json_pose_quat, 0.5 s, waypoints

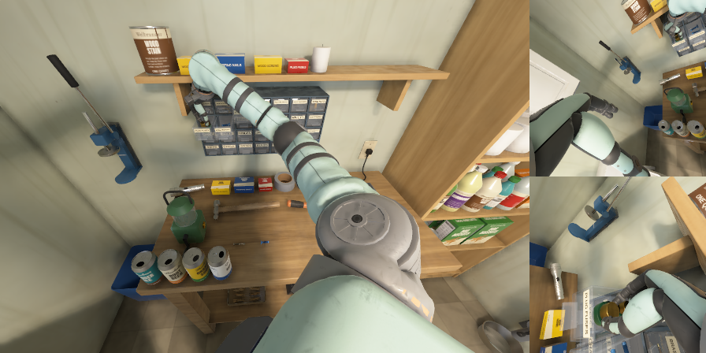R 614 -388 401, -1 -15 -99, 100 0 -1, 11, tips 12 23 104, 13 55 105, 5 38 53. L 281 -10 626, 0 0 -100, -100 0 0, 81, tips 13 10 103, 18 -89 104, 3 -89 105. Camera 51 -66 670, 50 -58 -65, -76 -65 0
{"right": {"position": [0.614, -0.388, 0.401], "rotation": [0.050, 0.703, 0.707, -0.058], "gripper": 0.011, "thumb": [0.012, 0.023, 0.104], "index": [0.013, 0.055, 0.105], "middle": [0.005, 0.038, 0.053]}, "left": {"position": [0.281, -0.010, 0.626], "rotation": [0.000, -0.707, 0.707, 0.001], "gripper": 0.081, "thumb": [0.013, 0.010, 0.103], "index": [0.018, -0.089, 0.104], "middle": [0.003, -0.089, 0.105]}}

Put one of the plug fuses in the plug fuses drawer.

{"right": {"position": [0.614, -0.390, 0.383], "rotation": [0.037, 0.720, 0.691, -0.050], "gripper": 0.000, "thumb": [0.013, 0.032, 0.102], "index": [0.015, 0.046, 0.103], "middle": [0.005, 0.038, 0.052]}}
